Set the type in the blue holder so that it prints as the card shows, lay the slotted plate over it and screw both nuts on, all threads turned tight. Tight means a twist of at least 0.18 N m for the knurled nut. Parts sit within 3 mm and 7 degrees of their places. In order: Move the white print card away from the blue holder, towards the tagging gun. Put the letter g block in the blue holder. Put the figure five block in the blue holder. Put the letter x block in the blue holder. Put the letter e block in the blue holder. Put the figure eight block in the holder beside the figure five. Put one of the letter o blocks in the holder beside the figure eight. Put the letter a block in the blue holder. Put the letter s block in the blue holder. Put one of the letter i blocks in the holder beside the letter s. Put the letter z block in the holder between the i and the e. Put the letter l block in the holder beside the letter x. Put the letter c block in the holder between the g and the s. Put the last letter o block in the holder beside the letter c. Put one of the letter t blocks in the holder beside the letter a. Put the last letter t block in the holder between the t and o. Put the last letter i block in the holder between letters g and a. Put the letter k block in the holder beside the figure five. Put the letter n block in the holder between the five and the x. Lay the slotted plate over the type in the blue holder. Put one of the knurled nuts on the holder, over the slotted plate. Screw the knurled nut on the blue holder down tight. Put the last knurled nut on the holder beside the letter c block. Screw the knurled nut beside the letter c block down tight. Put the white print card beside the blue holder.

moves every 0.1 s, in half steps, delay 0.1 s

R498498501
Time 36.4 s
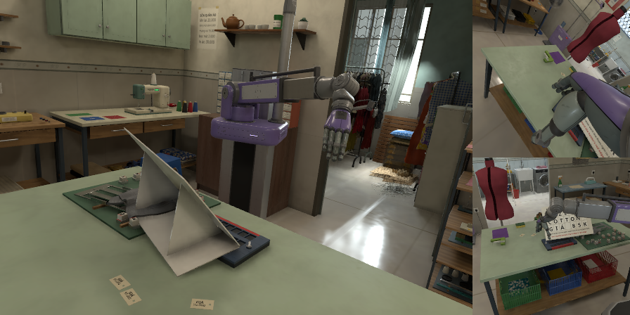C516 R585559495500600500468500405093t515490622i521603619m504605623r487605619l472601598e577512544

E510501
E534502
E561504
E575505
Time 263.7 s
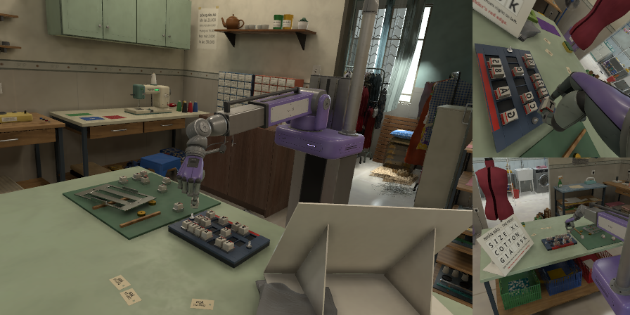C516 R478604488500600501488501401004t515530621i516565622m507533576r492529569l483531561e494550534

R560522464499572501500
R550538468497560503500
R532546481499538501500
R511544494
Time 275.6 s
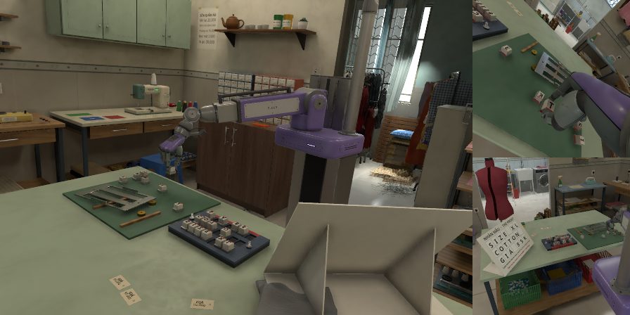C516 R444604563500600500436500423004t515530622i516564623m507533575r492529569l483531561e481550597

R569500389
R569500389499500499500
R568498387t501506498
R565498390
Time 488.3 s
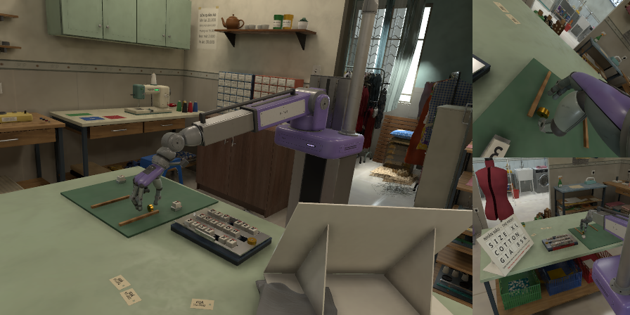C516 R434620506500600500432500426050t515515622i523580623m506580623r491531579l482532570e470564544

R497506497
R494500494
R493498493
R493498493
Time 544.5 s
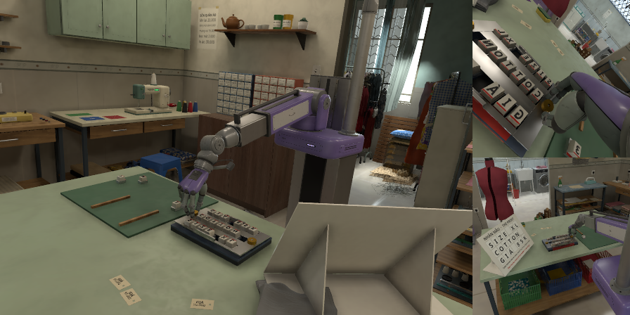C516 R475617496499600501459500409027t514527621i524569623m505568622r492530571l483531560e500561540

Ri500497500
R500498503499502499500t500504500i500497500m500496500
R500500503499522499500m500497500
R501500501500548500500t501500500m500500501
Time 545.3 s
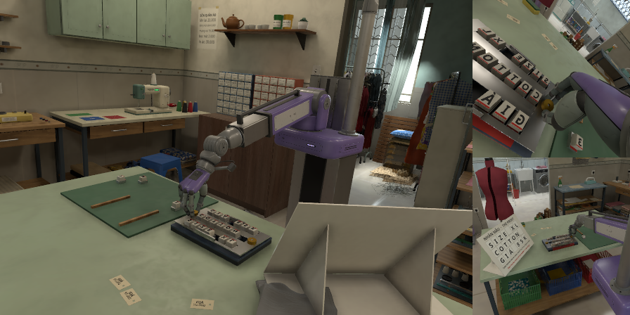C516 R475617496501600500435501424018t515532621i524565622m506564622r492531577l482532568e506561538

R499494499500588503500t504526488i498486496m500487494r500499496l501499496
R497494500500580503500m500488495r500499496l501500496
R497496500501562501500t504525489i498488497m500489495r500499496l501499496
R497496500501538501500t504523490i498490497m500490496r500499496l501500496
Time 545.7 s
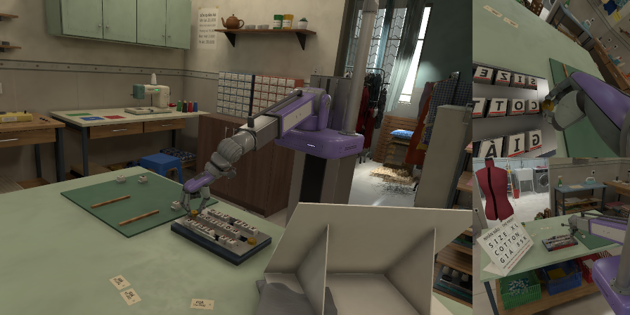C516 R475617496501600499403501475016t514532621i524564622m506563622r492530572l483531563e515561527

R499494501501518501500t504521492i498492498m500492497r500499496
Rt504518493i498494498m500493497r500499496l500500498
R497496503t504516495i499494499m500494498r500499496l500500498
Rt503514495i499495499m500495498r500500496
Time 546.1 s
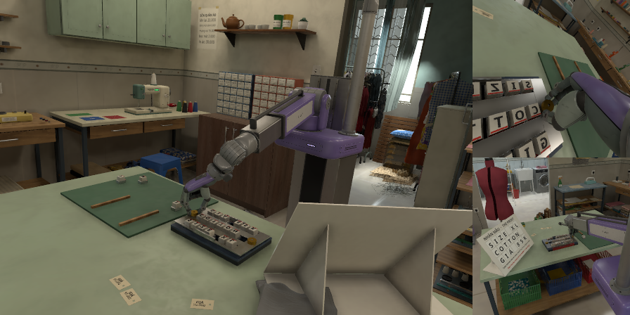C516 R475617496500600500400500493017t514532621i524564622m506563622r492528568l484530559e516561522

Rt503513495l500501499
Rt502510497i499496500m500496499
R497496500500494500500t501504499i500499499m500499499r500500501l500500501
R499496501500486500500t500500501i500500499m500501500
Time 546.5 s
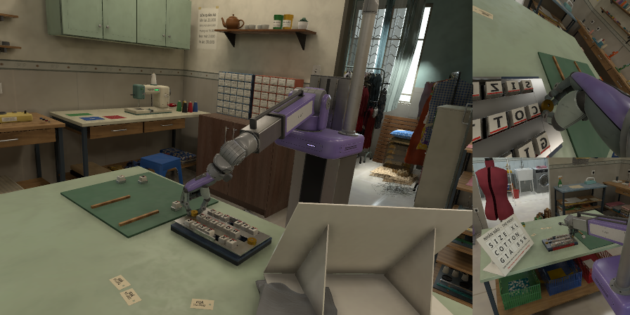C516 R475617496500600500400500492018t514531622i524565623m506563622r492528565l483531557e516561522

R499496501500464500500t500500499i500501500
R499498501500440500500t500500499i500501500m500501500
R500498503500422500500t500500499i500502500m500501500
R499498504499414499500t500498500i500504500m500503500
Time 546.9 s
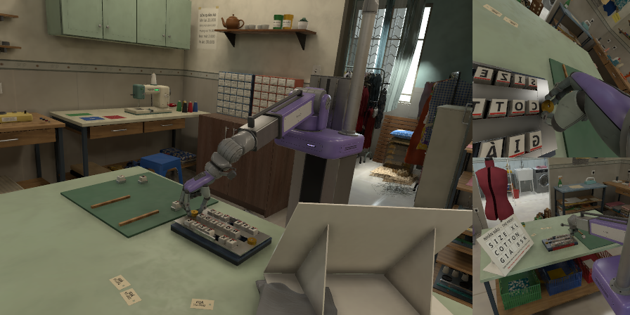C516 R475617496500600501407500462022t515528622i524566622m506565622r492528567l483530557e514561528

R499498504497412500500t500497500m500504500
R499496501497412500500m500503500r500500501l500500502
R499496501497416500500t500497500i500502500r500500503l500499505
R499496501499426499500t500502500m500499500r499503511l499502513
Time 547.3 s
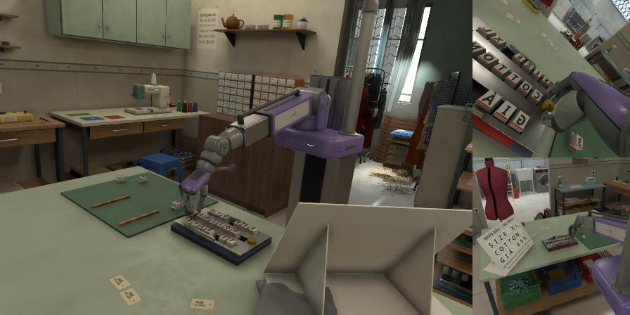C516 R475617496500600501447501415028t514526622i524569622m506569622r492528568l483530558e505561539

R499496501499450499500t501505500i500498500m500496500
R499496501499474499500
R501498501499494499500t500504500m500496500
R500498503499510499500t500499500i500498500
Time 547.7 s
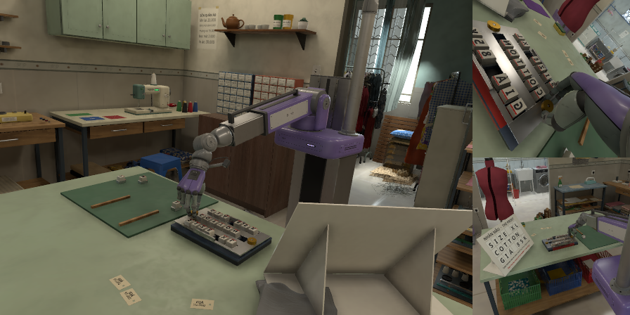C516 R475617496500600500475500403022t515529622i524568623m506565622r491531578l482532570e496561541

R500498503499536499500
R501500501500560500500i500498500m500501500
R501498501500576500500i500498500
R501498501500584500500i500498500
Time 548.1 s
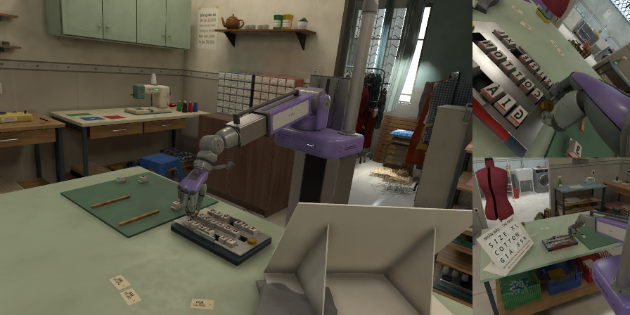C516 R475617496501600500447501415023t515528622i524566623m506566623r491531579l482532570e501561540

R501498501501590501500i499502500
R500496500500590503500t501514496i498495499m500493498r500499497l500500499
R500496500500584503500t503527489i498488497m500487495r500499496l501499497
R500496500500572503500t505534483i498483495m499483492r500499496l502499496
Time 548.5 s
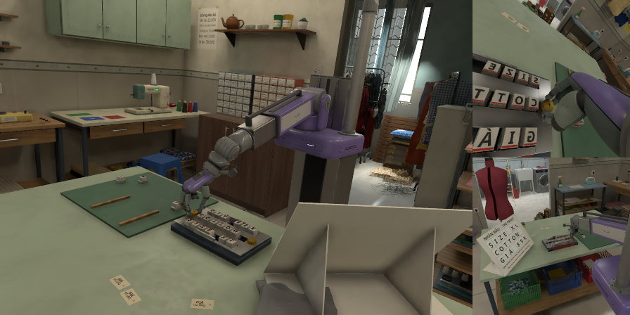C516 R475617496501600499407501462018t514531621i523565622m506564622r491531578l482532569e512561532

R499496499501550501500t505532484r500499496l502499496
R497496500501526501500t504524490i498488497m500488495l501500498
R499496501501506501500t502508497i499496499m501497499r500500501l500500501
R499496501501490501500t501500499i500501500m501501500l499500502
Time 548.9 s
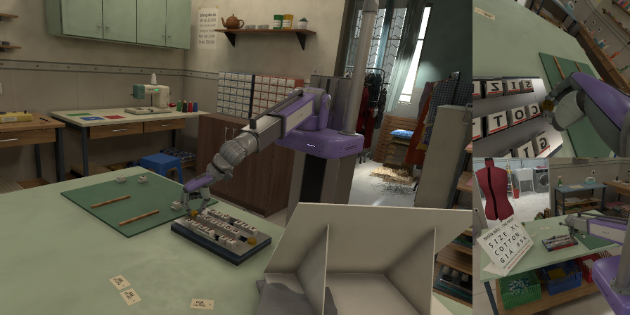C516 R475617496500600500400500492016t513532621i523564622m506562622r492530574l483531565e516561523

R499496501500464500500t501500500i500501500m500501500l499500502
R499496501500440500500t500500499i500502500m500502500l500501502
R500498503500422500500t500500499
R500498503500414500500t500499500i500503500m500503500
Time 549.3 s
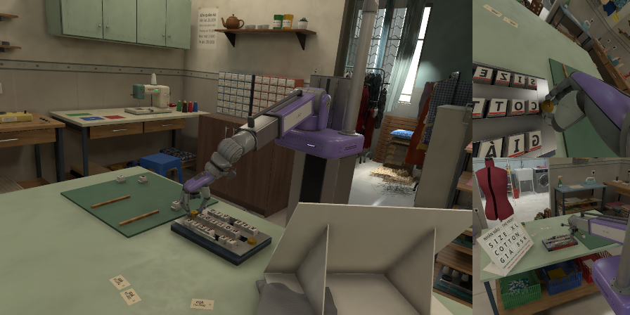C516 R475617496500600501407500462021t514529621i523567622m506564622r492530576l482531567e514561528

R499498501499410499500i500502500
R499496501497412500500t499499500i500501500
R499496501497416500500i500499500
R499496501497426500500t501500501i500502501m500500501r500501502l500501503
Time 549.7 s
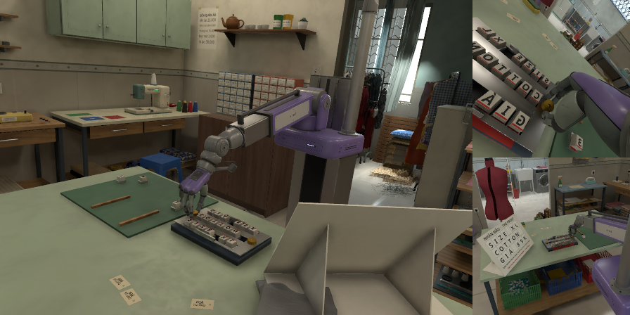C516 R475617496499600501447500415024t514528621i523569622m506567622r492530576l482532568e505561538

R499496501497448497500t501503501i500499501m500497501
R500498503499474499500i500497500
R501498501499496499500t501501500i500497500m500499500
R500498503499510499500t501508497i500495499m500497498r500499498l500500499
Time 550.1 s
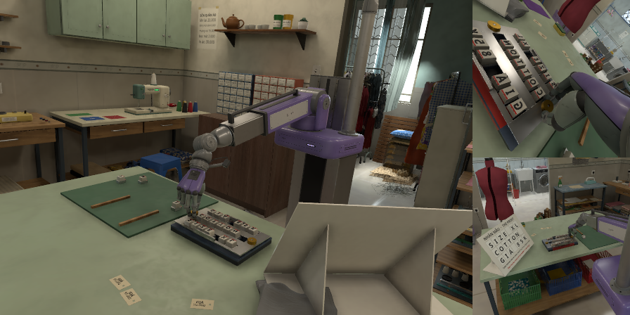C516 R475617496499600500475500403021t515530622i523567623m506565623r492532579l482532570e496561541

R500498503500534500500t502515495i499492498m500493497r500499496l501499496
R501500501500560500500t501511497i499494499m500494498
R501498501500578500500t502514495i499492498m500494498r500499496l502499496
R501498501500586500500t503517493i499490497m500492497r500499496l501499496
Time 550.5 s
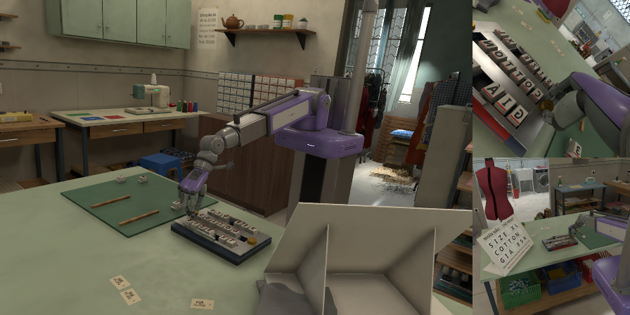C516 R475617496500600500447500415018t514532621i524565623m506564622r492531575l483531566e501561540

R500498500500588500500t503518493i498489497r500499496
R500498500501588501500t503519492i498489497m500491496r500499496l501499496
R500496500501584501500t504521491i498488497m500490496r500499496l501500496
R499496501500576503500i498488497r500499496
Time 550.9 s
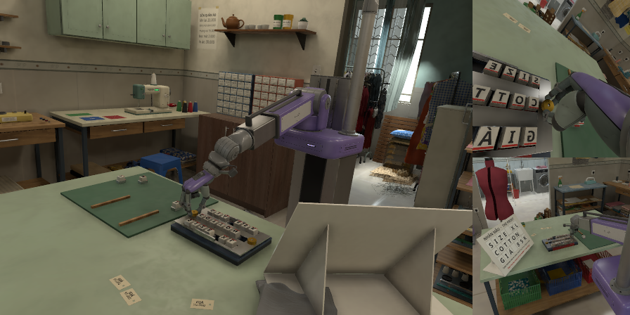C516 R475617496501600500408501462017t514532621i524565622m506563622r492529571l484530561e512561532

R499496501500550503500r500499496l500500498
R499496501501526501500i497489497m499491496r500499496l500500498
Rt504519492i498490497m499493497r500500496
Rt504518493i498491497l500501499
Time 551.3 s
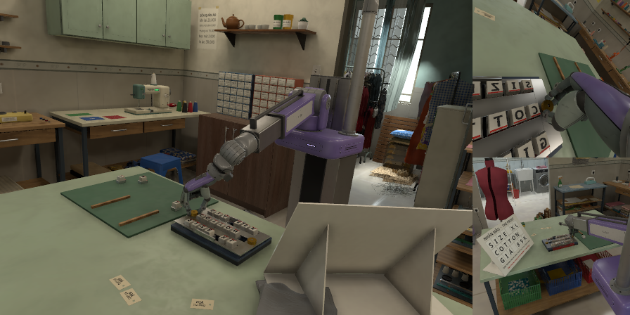C516 R475617496500600500400500492017t514532621i524565623m506563622r492528567l484530558e516561523

Rt504517494i498491498m500494498r500500497
Rr500500497
Rt504519493i498490498m500493497
R499498501500498500500t502510497i499495499m500496499r500500499
R499498501500494500500t500501500i500500499m500500499r500500501
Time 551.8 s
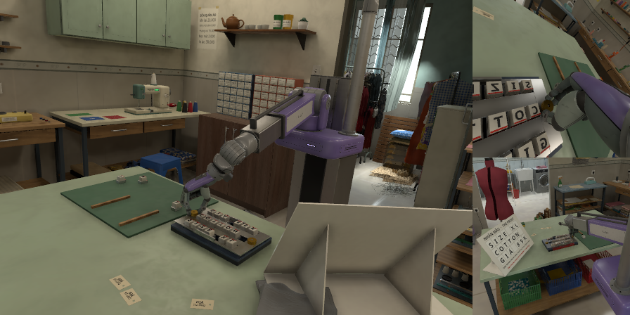C516 R475617496500600500400500492017t514532621i523565623m506563622r492528564l483531556e516561523

R499498501500478500500t500499500i500501500m500501500
R499498501500452500500m500501500
R499498501500430500500t500500499i500501500m500501500
R500498503499418499500t500500499i500502500m500501500
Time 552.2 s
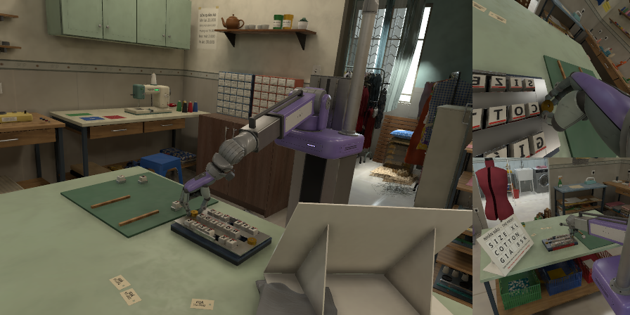C516 R475617496500600500403500475021t515529622i524566623m506564622r492528566l483531557e515561527

R500498503499412499500t499498499i500503500m500503500
R497498503497410500500i500501500
R497496503497414500500
R499496501497420500500t500498501m500502500r500500503l500500506
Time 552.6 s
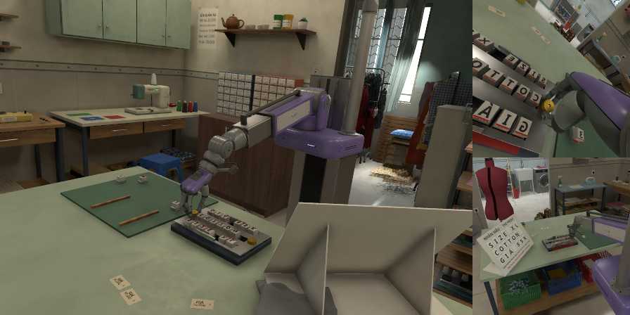C516 R475617496500600501435501424025t514528621i524568623m506567622r492528566l483531557e506561538

R499496501499438499500t501502501m501498500r499503512l499501514
R499498501499462499500t501503501i500498500m501497500
Rt501504501m500497501
R501498501499502499500t500501500i500498500m500497500
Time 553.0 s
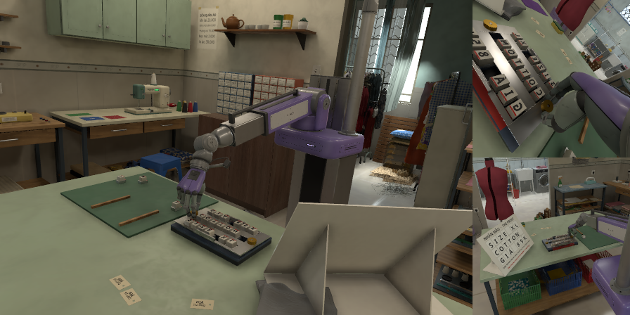C516 R475617496499600500474500403024t515528622i524568623m506566622r492530576l482531568e496561541

R501498501499522499500t500499500i500497500m500498500
R501500501500548500500t500501499i500499500m501500500
R501498501500570500500t501512497i500498500m500496499r500499498l500500499
R501498501500582500500t503523492i499492498m499490496r500499496l501499497
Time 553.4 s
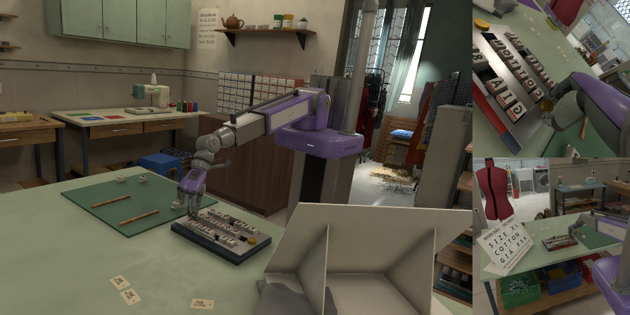C516 R475617496500600500459500409022t514528622i524565623m507565623r491531578l482532570e500561541

R501498501500588500500t504531487i498486496m499483493l502499496
R500496500501590501500t504526488i498487496m499485493r500499496l502500496
R500496500500588503500t504524490m499486494r500499496l502500496
R500496500500582503500t504521491i498490497m499489495r500499496l501499496
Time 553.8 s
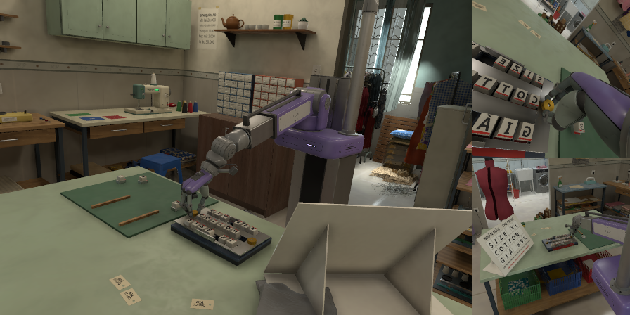C516 R475618496501600500415501448016t514532621i524564622m506563622r491530575l483531566e511561533

R499496501501564501500t504519493i498491498m500490496r500499496l501499496
R497496500501538501500t504516494i498494498m500492497r500499496l500499496
Rt502508498i499497500m500496499r500500499l500500499
R499496501501498501500t500501500i501500500m499500500r500501502l500501502
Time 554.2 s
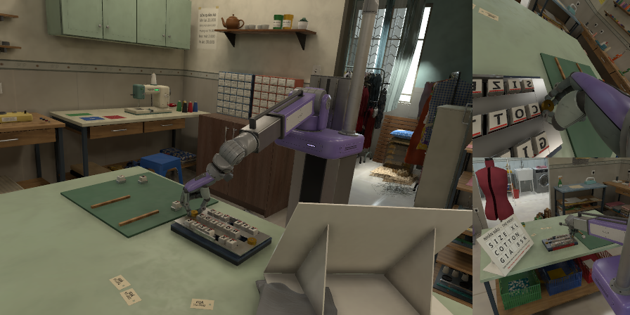C516 R475617496500600500400500490017t514532622i524564622m506563622r492529571l484530560e516562523

R499496501500478500500t500501500i501500500m500501500
R499498501500452500500t500500499i500501499
R499498501500430500500i500501500m500501500l500500501
R500498503500418500500t499500499i500502500m500501499
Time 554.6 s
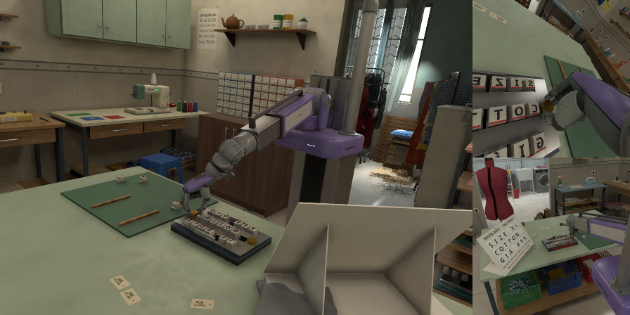C516 R475617496500600500403500475020t514529622i524565622m505565623r492530572l483531562e515561527

R499498504499412499500t499498499i500504500m500504499
R499498504499410499500t499497500i500503500
R497496503497414500500t500497500i500501500r500500501l500500501
R499496501497422500500t501497501i500501501m501501501r500500503l500500504
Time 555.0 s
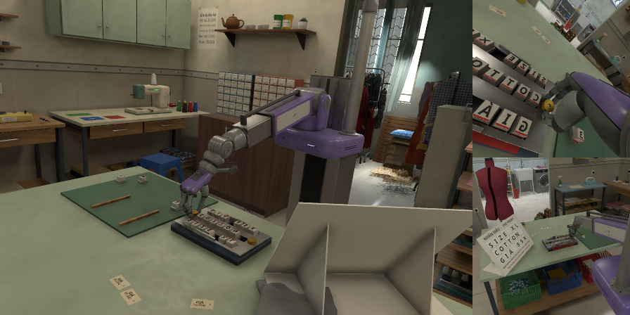C516 R475618496500600501435501424026t514527621i524568622m505568622r492530573l483531562e506561538

R499496501497438500500t502503501i499501501m501499501r500501505l499502508
R499496501499462499500t501505501i499497501m501497501
Ri499494500m500496500
R501498501499502499500t501504498i500495499m500498499
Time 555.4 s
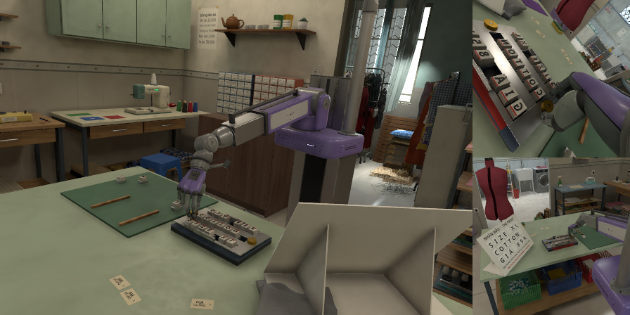C516 R475617496499600500474500403025t515528622i524569623m506568623r492531578l482532569e496561541

R501500501499524499500t501513495i499493498m500495498r500499497l500499499
R500500503499548499500t501508497i500497499m500498499r500499496l501499496
R501498501500570500500t502511497i499495499m500496499r500499496
R500498500500584500500t503517494i499491498m499493498r500499496l502499496
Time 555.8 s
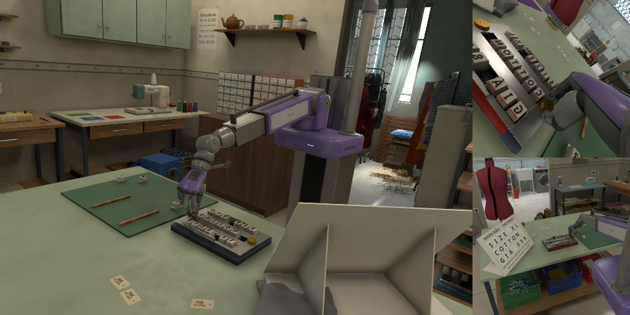C516 R475617496500600500460500408019t514531621i524565623m506564622r492530576l482532568e500561541

R500498500500588500500t504525490i498486496m499489496r500499496l501500496
R500496500501590501500t504524490r500499496l501499496
R500496500500588503500t504523491r500499496l501499496
R500496500500582503500t504521492i498488497m500491497r500499496l501500496
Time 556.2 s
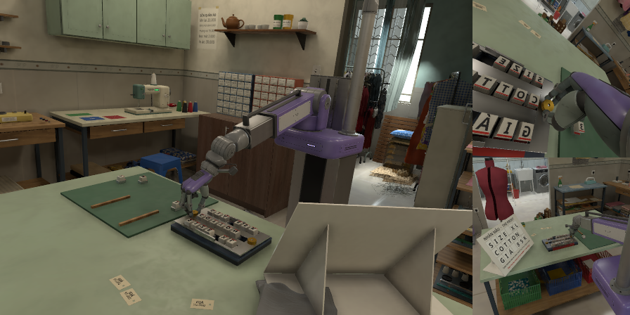C516 R475617496501600500415501448017t514532621i524564623m506563622r492529572l483531563e511561533

R500496500500562503500t504520492i498489497m500493497r500499496
R499496499501538501500t504518494i498490498m500494498r500499496l500500498
R499496501501518501500t504515495i499492498m500495498r500500496l500500498
Rt504514495i499493498m500496498
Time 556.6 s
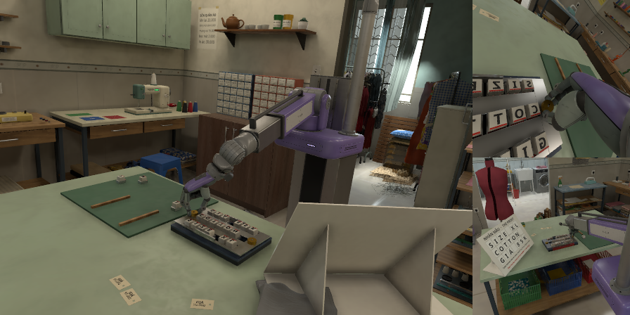C516 R475617496500600500401500490017t514531622i524564623m506563622r492528568l484531559e516562523

R499498501t504512497i499494499m500497499r500500497
Rt503510497m500498499r500500497
Rm500497499
Rt502508498i499496499m500498499r500501499
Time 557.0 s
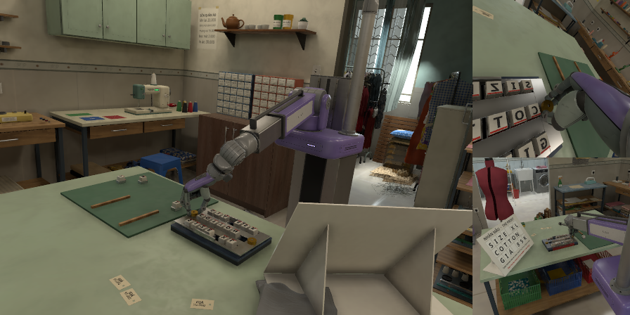C516 R475617496500600500400500492018t514531622i524564623m506563622r492528565l483531557e516562522

R499498501500496500500t501503500i500499500m500499500r499500500
R499498501500486500500t501500500i500501500m500501500r500500501
R499498501500464500500t500500499
R499498501499440499500t500500499i500501500m500501500
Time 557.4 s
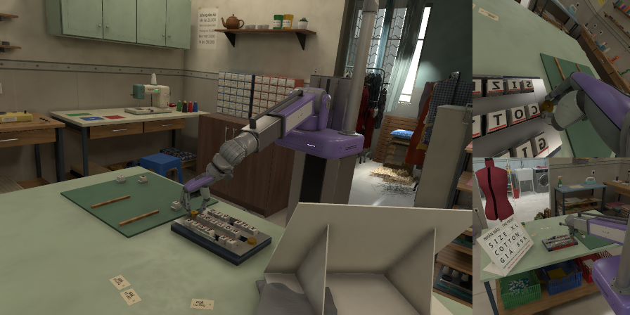C516 R475617496500600500401500485021t515529622i524565623m506564622r492528566l483531557e516561523

R500498503499424499500t500499500i500501500m500502500
R500498503499414499500t500497500i500504500m500503500
R500498503499412501500t500496500i500506500m500505500r500500503l500500502
R497498503497410500500i500504500m500505501r499501505l499500508
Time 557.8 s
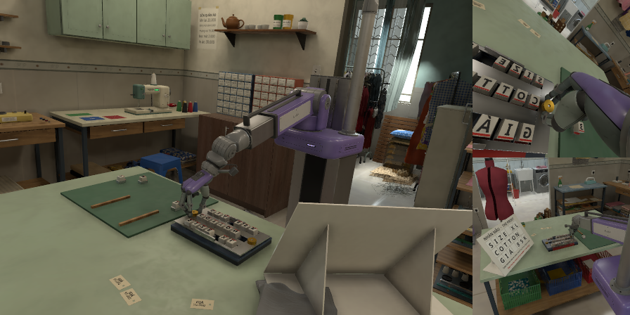C516 R475617496500600501424501435025t515527622i524568624m506567622r492528566l484531557e510561534

R497498503497416500500i500501499m500503500r499501505l499500506
R499496501497426500500t500502500i500493499m500499500r499503509l499502511
R501496501499450499500t500505500i500493500m500495500
R501498501499476499500i500496500m500496500
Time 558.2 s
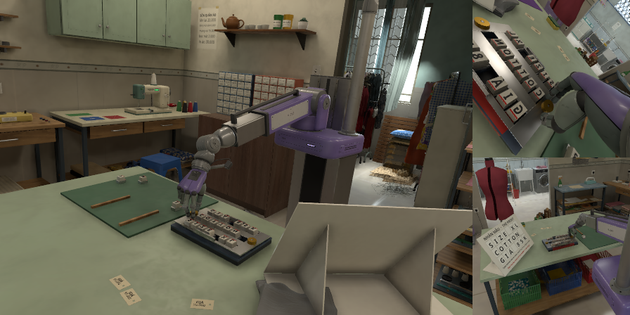C516 R475617496499600500469500405027t515526622i524567623m506569622r491530575l482531567e499561541

R500498503499494499500t500504500i500501500m500496500
R500498503499510499500t501505498i500496499m500499499
R500498503499536499500t501512496i499491498m500495498r500499496l501499498
R501498501500560500500l502499496
